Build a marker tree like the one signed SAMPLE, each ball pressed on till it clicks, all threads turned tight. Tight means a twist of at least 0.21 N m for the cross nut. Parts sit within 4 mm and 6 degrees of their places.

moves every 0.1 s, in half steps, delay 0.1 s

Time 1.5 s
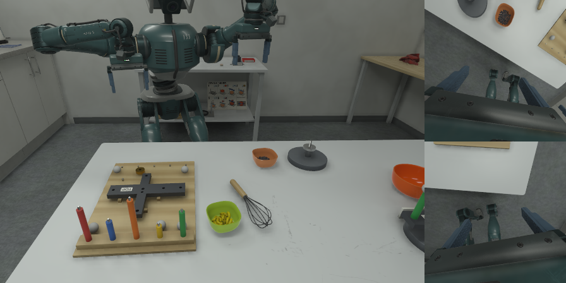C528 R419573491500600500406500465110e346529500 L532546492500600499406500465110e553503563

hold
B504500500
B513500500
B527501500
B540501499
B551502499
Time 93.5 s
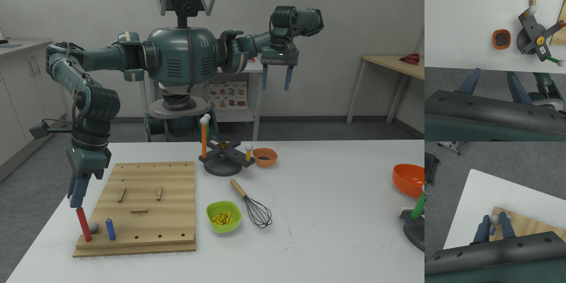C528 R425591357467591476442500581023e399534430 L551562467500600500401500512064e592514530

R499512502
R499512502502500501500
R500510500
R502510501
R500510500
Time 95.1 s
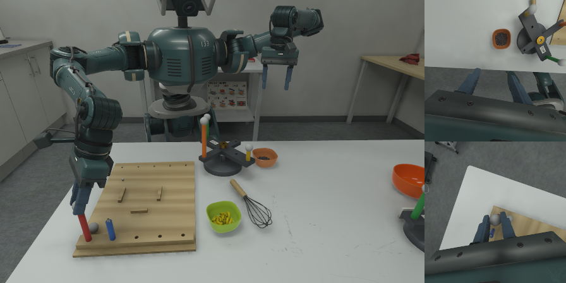C528 R425596357467591477442499581023e400537430 L552562468500600499401500512064e592514530

R495544501
R495528501504500500500
R496512502503500499500
R496500502501500498500
R499488502500500500500
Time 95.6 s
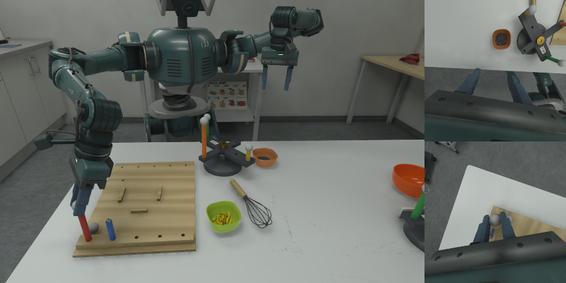C528 R425597357467592477442499581023e399537430 L551562468500600500401500512064e592514530

R500478500
R500474500e500482504
R500478500e501484503
R500482500e502488501
R500488500
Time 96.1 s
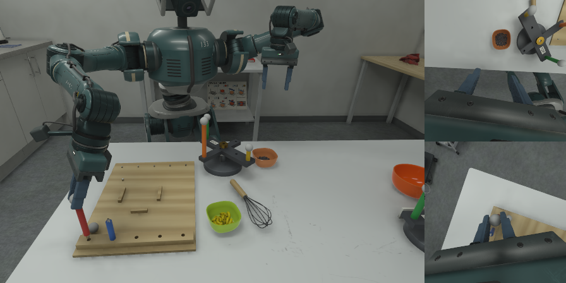C528 R425592358467591477442499581023e399535430 L551562467500600500401500512064e592514530

hold
hold
hold
R511482509
R526464523498496499500
R552454542498488499500
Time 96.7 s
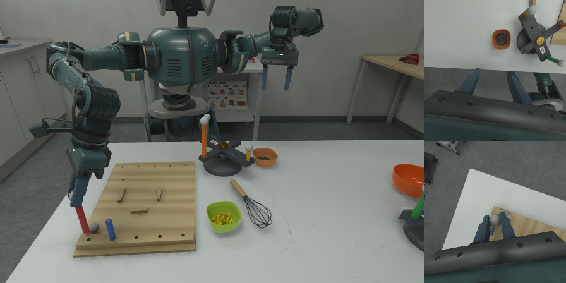C528 R425590358467591477442499581023e399533430 L551562467500600500401500512064e592514530

R574456560500480500500
R588460571502472501500e503470507
R592466576502468501500e509470505
R594474577500464500500e515476502
R595478575500462500500e521480501
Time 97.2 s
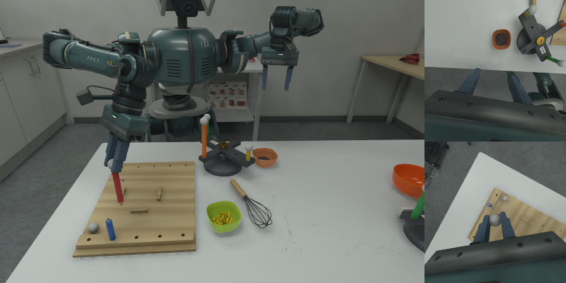C528 R444579374472591470427500568023e398526432 L551562467500600500401500512064e592514530

R596480578503460499500e529484498
R596482578503460499500e533482499
R597486579500458500500e538484499
R598488577500458500500e545486499
R599490580501458498500e551488500
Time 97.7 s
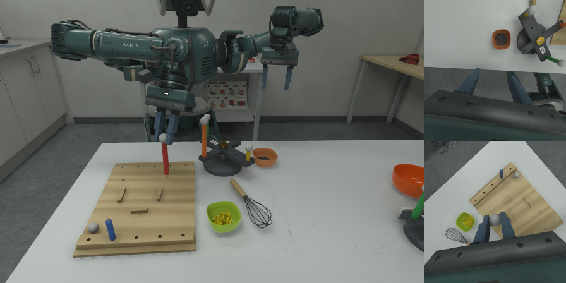C528 R470574394484591462407500537023e406521432 L551562467500600500401500512064e592514530

R599492580501458498500e557488501
R597494579500460500500e563490503
R599496580500462500500e569492506
R596504581500464500500e569496509
R595508579501466498500e574500512
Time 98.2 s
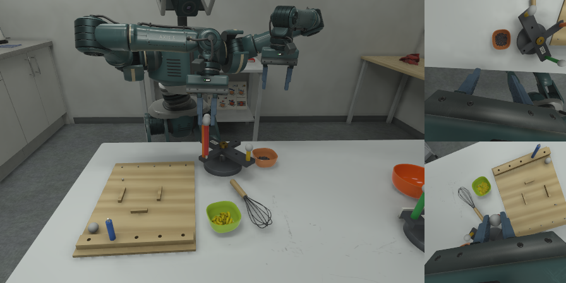C528 R496572415499591459400500501023e422518433 L551562467500600500401500512064e592514530

R587514573501472498500
R576520564501478498500
R552528545500486500500
R530528525
R511518509
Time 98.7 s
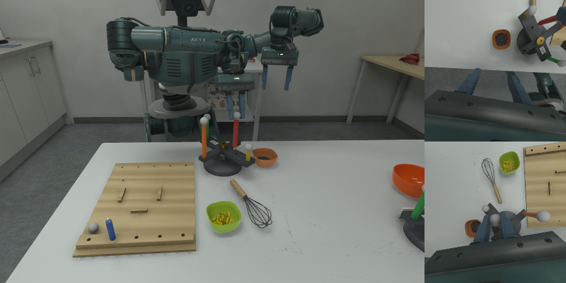C528 R517576433509591460403500478023e440520436 L552562467500600500401500512064e592514530

R503508502
hold
hold
R498502503
R496506507
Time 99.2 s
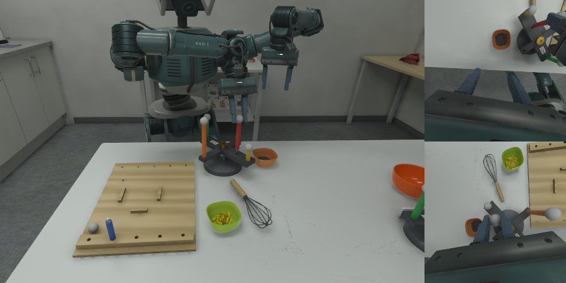C528 R518578434509591460403500477023e442521436 L551562467500600500401500512064e592514530

R497508505
R499510502501500498500
R500512500
R500514500
R500518500
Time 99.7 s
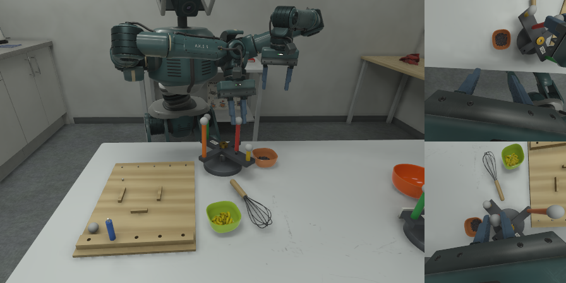C528 R518581435510591461403501477023e441522436 L551562467500600500401500512064e592514530

R499520502
R499514502
hold
R500502500500500500500
hold
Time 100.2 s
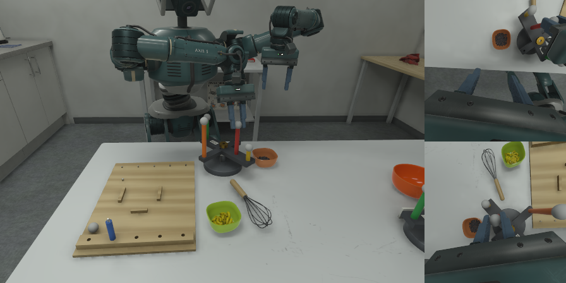C528 R518584435510591460403501477023e442524435 L551562467500600500401500512064e592514530

R500502500500500500513
hold
hold
hold
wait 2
R500478500e497482505
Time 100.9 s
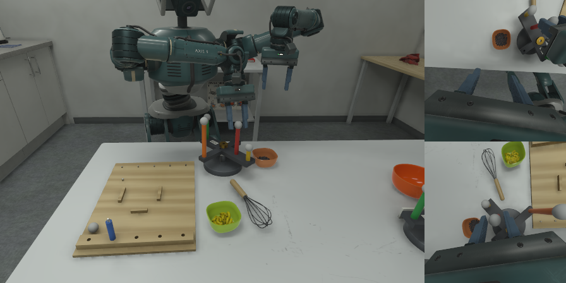C528 R518584435510591460403501477036e442524435 L551562467500600500401500512064e592514530

R497454498
R486434492500502500500
R472430484500504500500
R451444469500506500500
R429468455499508502500
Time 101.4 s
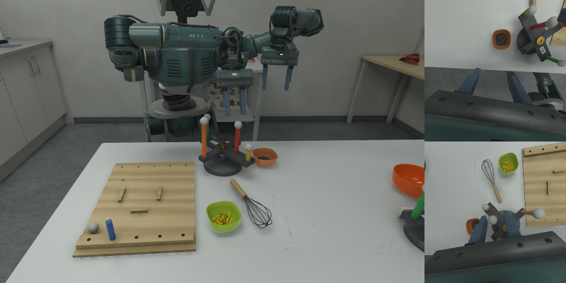C528 R514570432510591460402501479036e438518436 L551562467500600500401500512064e592514530

R412494445499510502500e414496484
R405514441500510500500e404506485
R403528440500510500500e405518488
R403534440502512501500e407526491
R405538441502512501500e413528497
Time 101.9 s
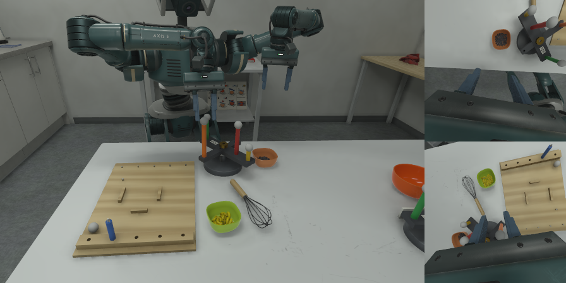C528 R490572418506591459401501488036e415518432 L551562467500600500401500512064e592514530

R408542443500512500500e416526504
R408546443499512502500
R406546442499512502500
R411546442500512500500
R411548442500512500500
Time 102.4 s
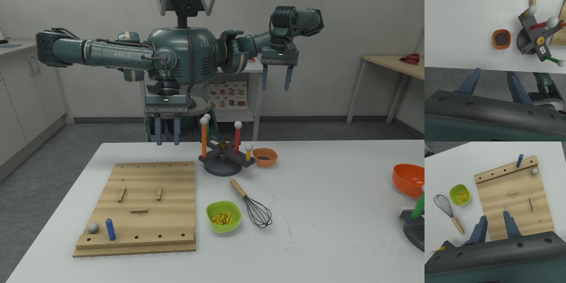C528 R465584403501591459400500499036e393526433 L551562467500600500401500512064e592514530

R412552441500512500500e442528519
R414552442499512502500
R414552442499512502500
R414556442500510500500
R419556440500510500500
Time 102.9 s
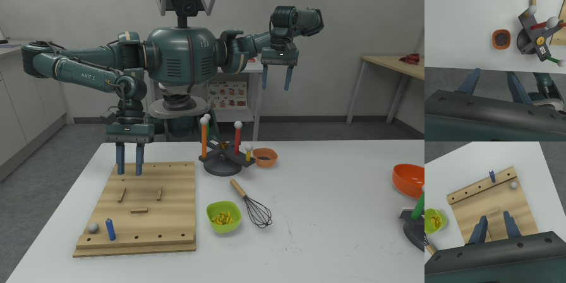C528 R442597387496591460400500509036e378535438 L551562467500600500401500512064e592514530

R423556438500510500500e479520511
R435554441500508500500
R447550445
R466540456499502502500
R484526467
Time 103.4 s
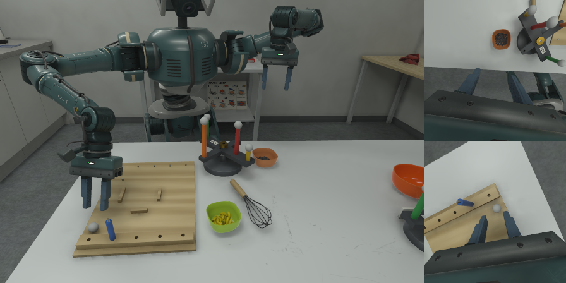C528 R424612372494592460401500516036e373541440 L551562467500600500401500512064e592514530

R497512482
hold
R500500500
hold
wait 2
R500520496
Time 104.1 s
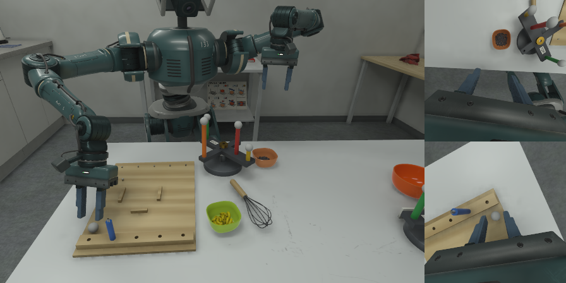C528 R423614369493591460401500516036e375543439 L551562467500600500401500512064e592514530

R502538489
R501544491
R500536496
R500520500
R500508500
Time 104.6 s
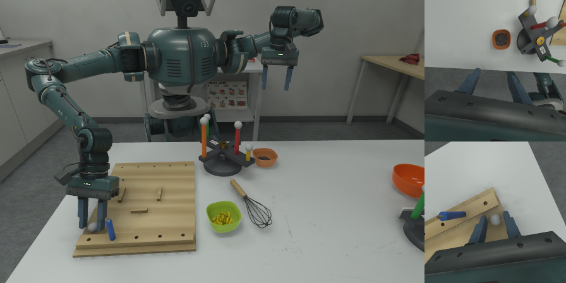C528 R424622367493591460401499516036e377546438 L551562467500600500401500512064e592514530

hold
R500500500501500498475
hold
R500500500500502500500
R500500500
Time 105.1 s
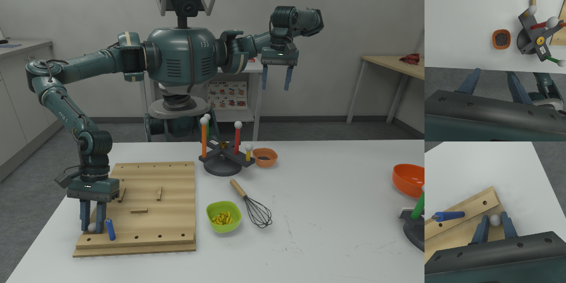C528 R424623367494592460401500516024e377547438 L551562467500600500401500512064e592514530

hold
hold
R500480500e497486501
R503458499e495480504
R515436495e503472499
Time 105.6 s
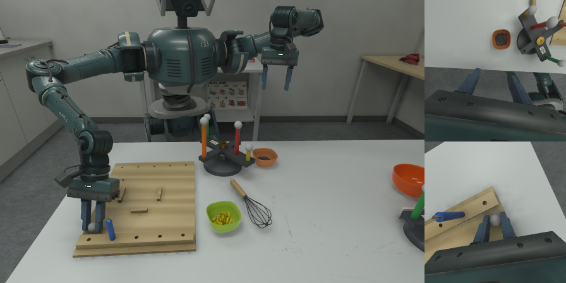C528 R424622367493591460401500517023e377546438 L551562467500600500401500512064e592514530

R528424489
R544422480
R555428474
R553448473
R545470475
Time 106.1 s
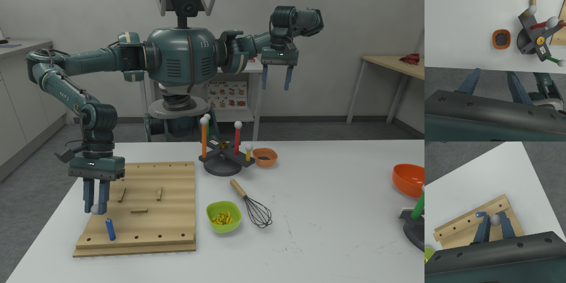C528 R432603363493592460401500517023e382539435 L551562467500600500401500512064e592514530

R529494478
R513510482
R503512490
hold
hold
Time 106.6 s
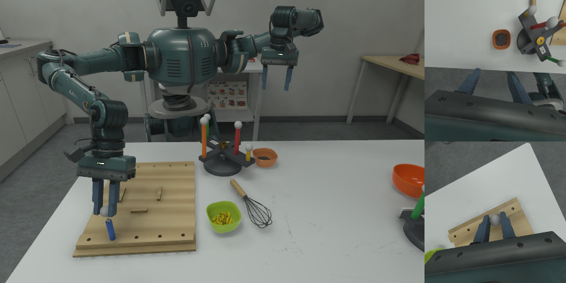C528 R439601358493592460401500517023e390539432 L551562467500600500401500512064e592514530

hold
R499506497
R500510496
R501512498
R500510500
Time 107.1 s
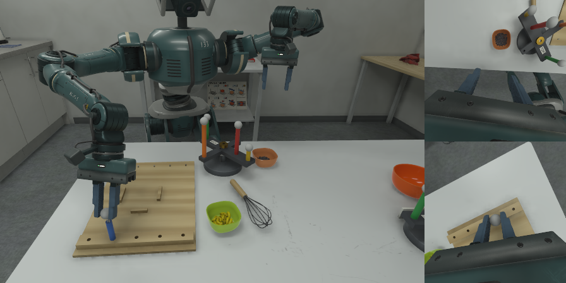C528 R439603358493591460401500517023e391540432 L551562467500600500401500512064e592514530

R500510500
R500512500
hold
hold
hold
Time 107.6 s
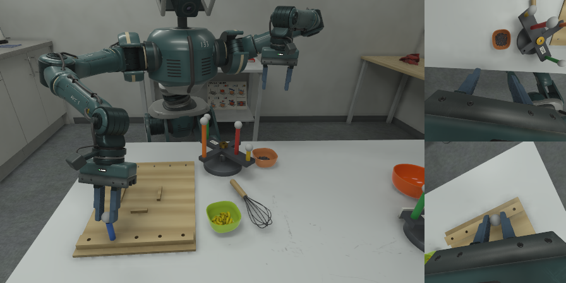C528 R439605358493591460401500517023e391541432 L551562467500600500401500512064e592514530

R500512500502500501500e505498499
R498526499
R497532501504500500500
R495542501
R495546501506500501500
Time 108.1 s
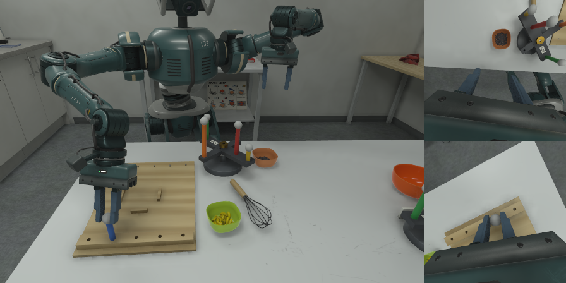C528 R439606358493591460401500517023e392541431 L551562468500600499401500512064e592514530

R495550501508500502500
R493550503
R493544503
R495528504503500502500
R495514504502500501500
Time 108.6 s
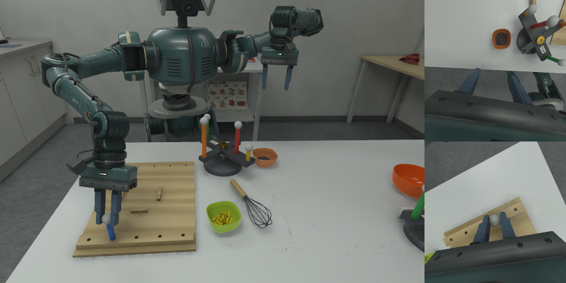C528 R439607357493592461401500516023e392542431 L551562468500600499401500512064e592514530

R496500502502500501500
R498488503502500501500
R499478502
R500474500
R500478500
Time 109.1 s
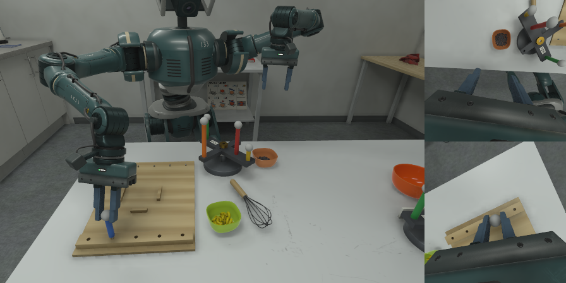C528 R439605358493592461401500516023e391541432 L551562467500600500401500512064e592514530

R500482500
hold
R500496500
hold
hold
R503486518e490482506
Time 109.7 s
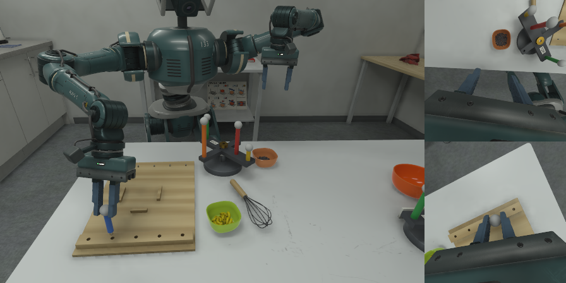C528 R439601358493592461401500516023e391539432 L551562467500600500401500512064e592514530

R507468539e477474512
R512448565500496500500
R516440582500494500500
R523434590500492500500
R529434596500490500500
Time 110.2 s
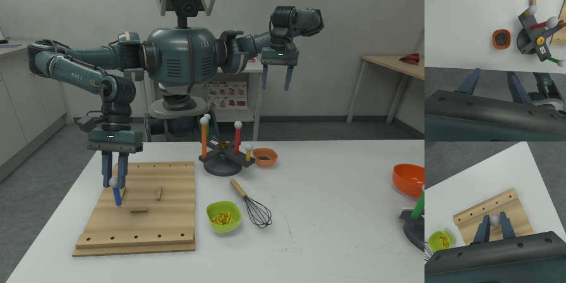C528 R442590373495591460401500513023e384533435 L551562467500600500401500512064e592514530

R535438598502488501500e484464516
R541442599502488501500
R548448599502488501500
R555454600502488501500
R561458597502486501500
